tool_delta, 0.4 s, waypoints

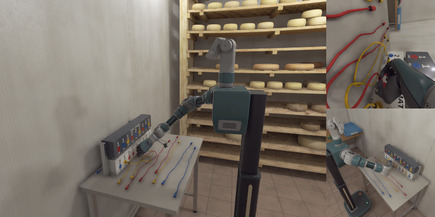R -195 700 1262, -65 72 24, -34 0 -94, 2, tips 17 34 106, 19 58 108, 6 45 65, -10 42 58, -21 41 53. Base. Camera 733, -1 27 96, 100 2 0

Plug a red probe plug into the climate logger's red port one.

R497500503500500500498t500505498i501496498m500500500r500500500l500500500 B500500500
